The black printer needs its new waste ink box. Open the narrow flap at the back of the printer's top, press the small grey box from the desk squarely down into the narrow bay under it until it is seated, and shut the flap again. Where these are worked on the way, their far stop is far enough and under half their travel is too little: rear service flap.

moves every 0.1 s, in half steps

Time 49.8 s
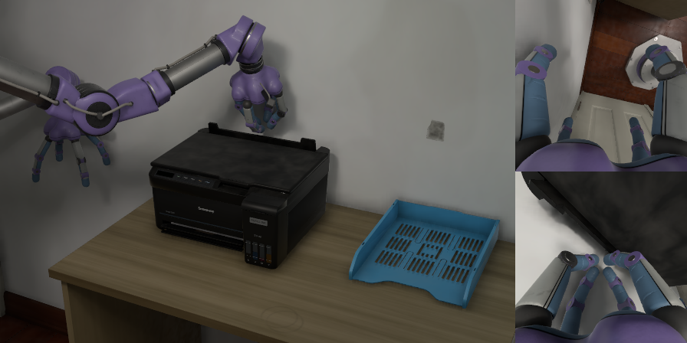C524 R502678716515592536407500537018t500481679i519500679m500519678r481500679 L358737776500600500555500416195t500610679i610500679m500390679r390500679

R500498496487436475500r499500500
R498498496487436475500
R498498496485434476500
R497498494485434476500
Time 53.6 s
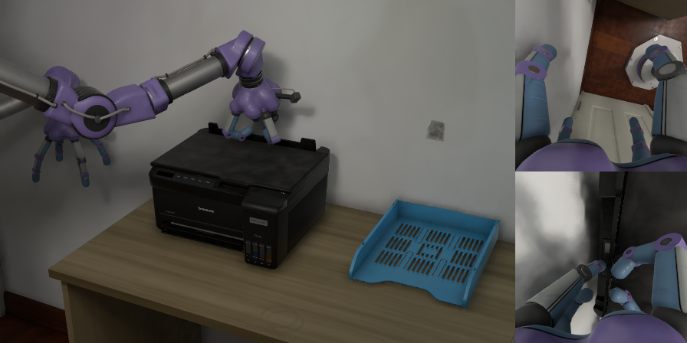C524 R502688715516593533410527467015t500500678i535500632m500534632r466500632 L358737776500600500555500416195t500610679i610500679m500390679r390500679

R500516498
R498518498t500500501
R498518498
R498520498
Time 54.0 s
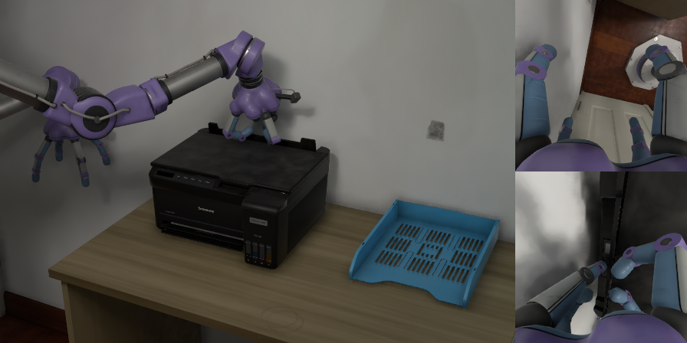C524 R502688715516593533410528467013t500502678i535500632m500534632r466500632 L358737776500600500555500416195t500610679i610500679m500390679r390500679

Rt500502498
Rt500503498
Rt500500499
R496514498t500496502
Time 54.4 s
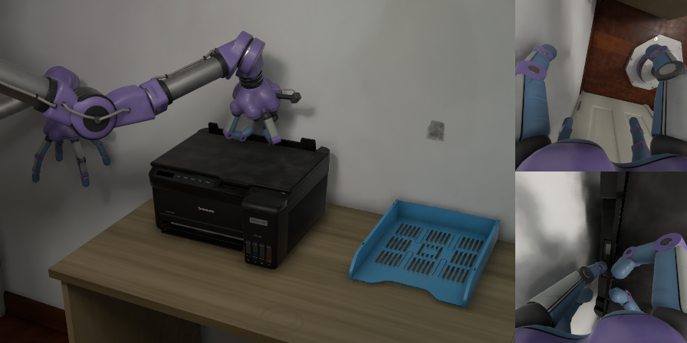C524 R502688716516593533410528467012t500502678i535500632m500534632r466500632 L358737776500600500555500416195t500610679i610500679m500390679r390500679

R496492497
R498466496t500496502
R501450492t500499500
R502454484t500501499
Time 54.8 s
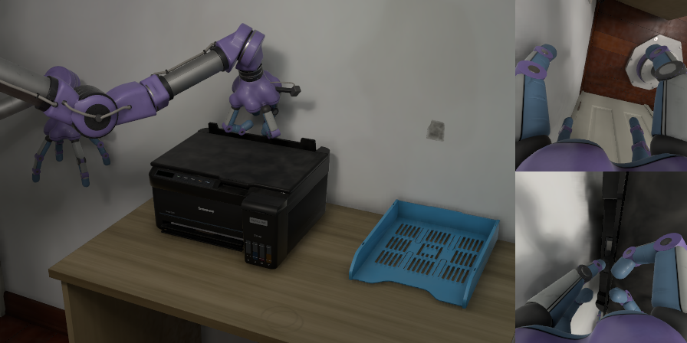C524 R502684715516593533410527467017t500498680i535500632m500534632r466500632 L358737776500600500555500416195t500610679i610500679m500390679r390500679

R499476472
R498492464
R498510464
R501520472
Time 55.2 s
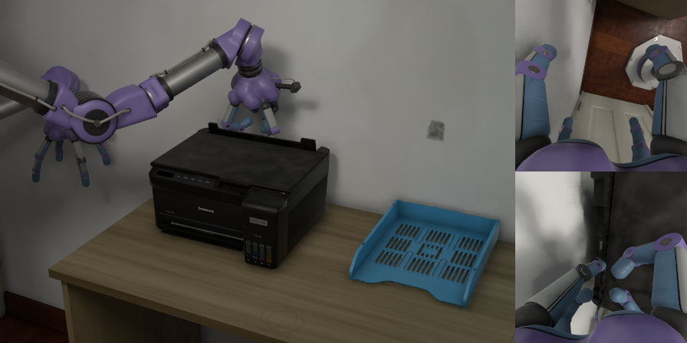C524 R501680708516593533410527467015t500499679i535500632m500534632r466500632 L358737776500600500555500416195t500610679i610500679m500390679r390500679

R501528488
R502524500
R505516511
R508506519t500501500
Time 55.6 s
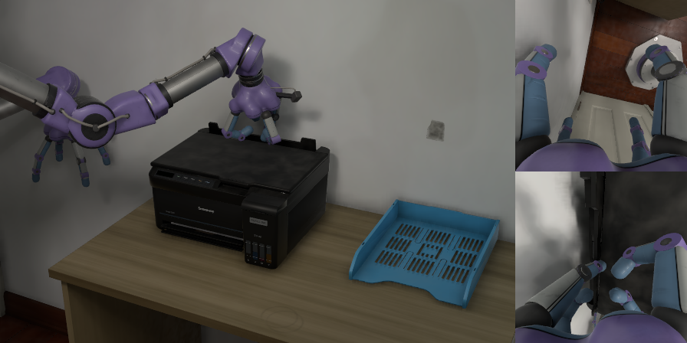C524 R502685707515593533410527467014t500500678i535500632m500534632r466500632 L358737776500600500555500416195t500610679i610500679m500390679r390500679

R509500523
R509500523t500499501
R508500519
R508502517
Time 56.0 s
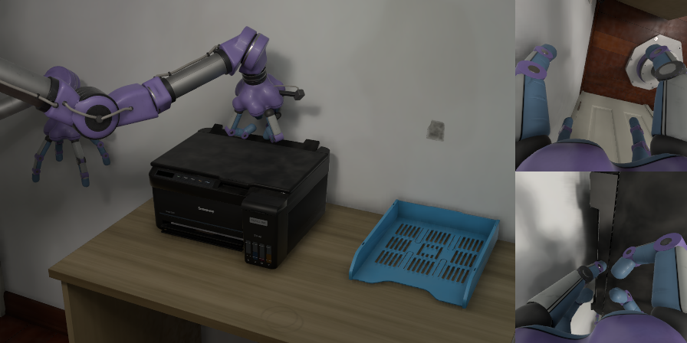C524 R504685712515593533410526467014t500501678i535500632m500534632r466500632 L358737776500600500555500416195t500610679i610500679m500390679r390500679

R505506509t500498501
R505508505
R502512504
R500516502
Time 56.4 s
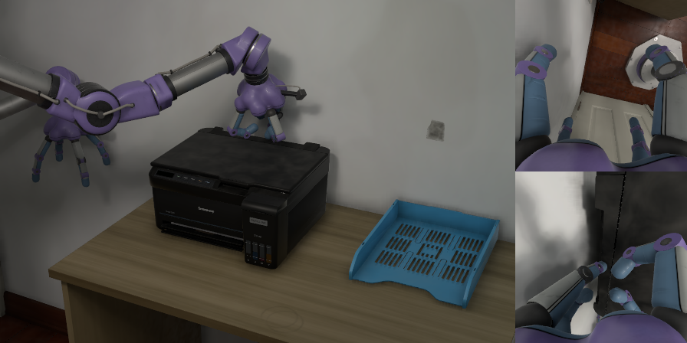C524 R505686713516593533410527467012t500502677i535500632m500534632r466500632 L358737776500600500555500416195t500610679i610500679m500390679r390500679

R498518500t500495502
R498518500t500496502
hold
R498518498
Rt500495503
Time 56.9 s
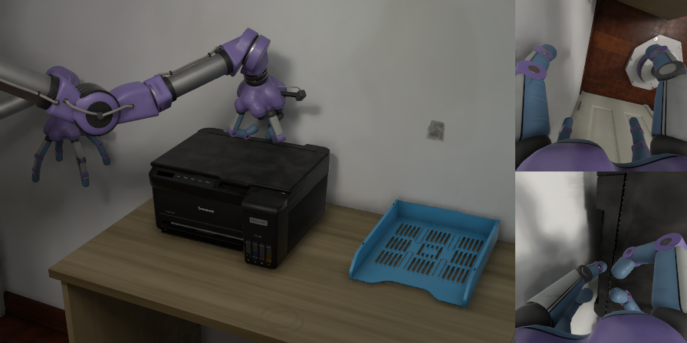C524 R505686713516593533410528467013t500502678i535500632m500534632r466500632 L358737776500600500555500416195t500610679i610500679m500390679r390500679

hold
hold
R498492496t500494503
R495464489
R489434475t500498501
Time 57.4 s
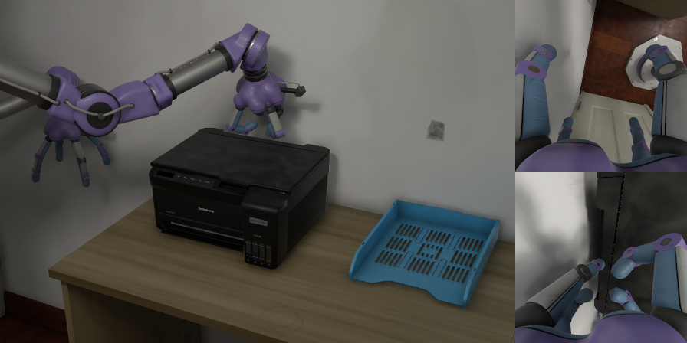C524 R504681712516593533410527467019t500496681i535500632m500534632r466500632 L358737776500600500555500416195t500610679i610500679m500390679r390500679

R481418456t500503499
R473424441
R467434431t500503499
R470452437t500501499
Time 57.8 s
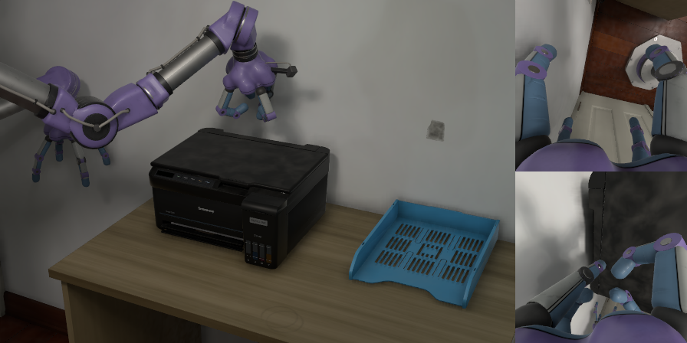C524 R498666699517593533410528467015t500500679i535500632m500534632r466500632 L358737776500600500555500416195t500610679i610500679m500390679r390500679

R476470451
R487486473
hold
hold
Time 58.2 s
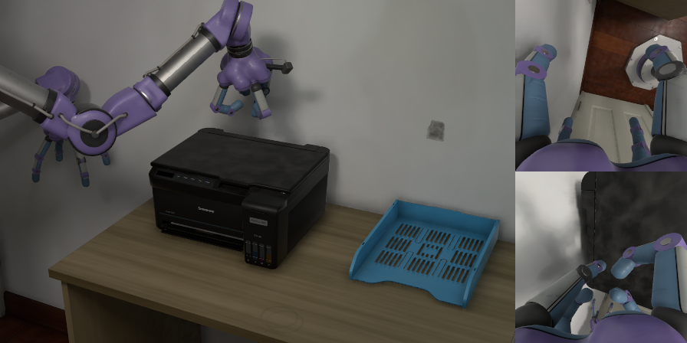C524 R496663695516593533410527467015t500500679i535500632m500534632r466500632 L358737776500600500555500416195t500610679i610500679m500390679r390500679

hold
hold
hold
hold
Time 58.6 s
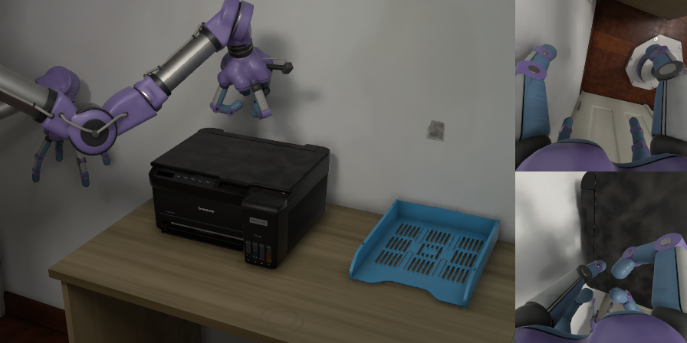C524 R496663695515593533410527467015t500500679i535500632m500534632r466500632 L358737776500600500555500416195t500610679i610500679m500390679r390500679

hold
hold
hold
hold
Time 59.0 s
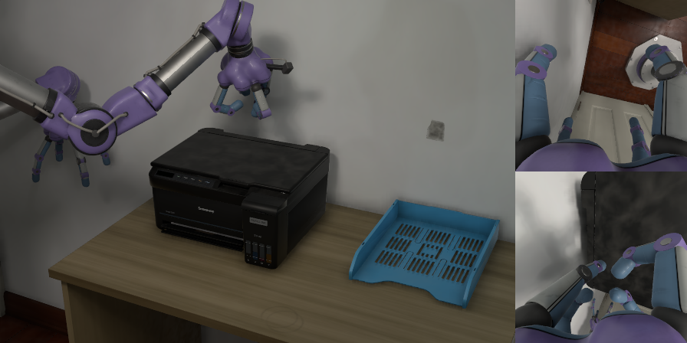C524 R496663695515593533410527467015t500500679i535500632m500534632r466500632 L358737776500600500555500416195t500610679i610500679m500390679r390500679

done
